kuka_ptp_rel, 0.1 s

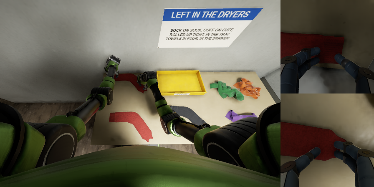R joints -19 15 82 20 -64 143, 584 -20 856, 2 -5 -100, -62 -78 3, 28, tips 0 -23 144, 12 22 146, -12 21 146. L joints -2 38 46 -38 -82 -80, 705 260 857, 12 -5 -99, -1 100 -6, 31, tips 0 24 145, 12 -23 147, -12 -24 146. Torso joints 688. Base. Head 0 63. Camera 99 1 1674, 45 0 -89, 0 -100 0

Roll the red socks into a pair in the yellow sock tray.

R: PTP_REL {A1 0.06, A2 0.14, A3 -0.79, A4 0.16, A5 0.59, A6 -0.32}
R: GRIP(31.7)
L: PTP_REL {A1 0.03, A2 0.28, A3 -1.07, A4 -0.10, A5 0.65, A6 0.46}
L: GRIP(31.9)
